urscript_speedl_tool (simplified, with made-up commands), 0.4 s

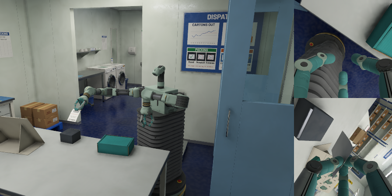R -578 579 1738, -26 48 -84, -8 -87 -48, 0, tips 0 -7 146, 6 5 146, -6 4 146. L 4 638 1578, 0 100 0, -70 0 -71, 36, tips 0 26 146, 22 -13 146, -22 -13 146. Base. Camera 1619, 0 26 97, 100 -1 0

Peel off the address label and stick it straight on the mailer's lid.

right: speedl(in_tool([0.167, -0.074, -0.091, 0.22, 0.74, -1.23]), a=5)
right: rq_move(255)
right: set_thumb([0.000, 0.000, 0.000])
right: set_index([0.000, 0.000, 0.000])
right: set_middle([0.000, 0.000, 0.000])
left: speedl(in_tool([-0.001, 0.000, 0.000, 0.00, 0.00, 0.00]), a=5)
left: rq_move(191)
left: set_thumb([0.000, 0.000, 0.000])
left: set_index([0.000, 0.000, 0.000])
left: set_middle([0.000, 0.000, 0.000])
set_base([0.000, 0.000, 0.000])
